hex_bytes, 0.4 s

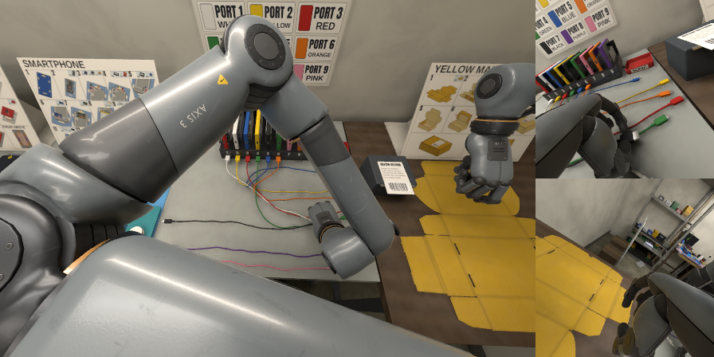R 465 410 234, 9 100 0, -11 1 -99, 13, tips 17 26 108, 26 67 109, 6 44 75, -13 40 67. L 171 564 203, 21 97 9, 25 4 -97, 3, tips 17 -32 108, 25 -58 109, 6 -44 65, -13 -41 58. Base. Head 18 58. Camera 576, 0 84 54, 100 0 0

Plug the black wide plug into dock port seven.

800800800800800800DD58008008008008008008008008008008008007F260D7058ED7C93EEFFF8008008008008107FE8007F37F47FF7F37F4800800800800800
